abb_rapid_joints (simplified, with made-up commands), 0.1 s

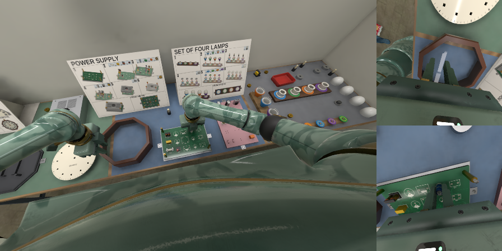R joints 37 22 -65 95 75 -111 97, 377 -88 28, 0 1 -100, -1 -100 -1, 15. L joints 39 66 -63 122 90 -98 -6, 327 305 111, -1 1 -100, 100 1 -1, 23. Torso joints 424. Base. Camera 100 -13 628, 44 -9 -89, -21 -98 0
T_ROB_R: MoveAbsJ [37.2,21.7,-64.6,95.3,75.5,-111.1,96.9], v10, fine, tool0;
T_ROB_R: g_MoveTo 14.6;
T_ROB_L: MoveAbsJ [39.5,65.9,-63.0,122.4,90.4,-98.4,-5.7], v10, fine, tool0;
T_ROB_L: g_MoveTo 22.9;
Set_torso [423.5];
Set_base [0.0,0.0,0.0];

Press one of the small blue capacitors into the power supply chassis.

T_ROB_R: MoveAbsJ [36.7,21.5,-64.8,94.1,74.3,-109.8,95.9], v50, fine, tool0;
T_ROB_R: g_MoveTo 7.0;
T_ROB_L: MoveAbsJ [39.6,65.8,-63.0,122.4,90.5,-98.5,-5.7], v10, fine, tool0;
Set_base [0.0,-0.1,0.0];
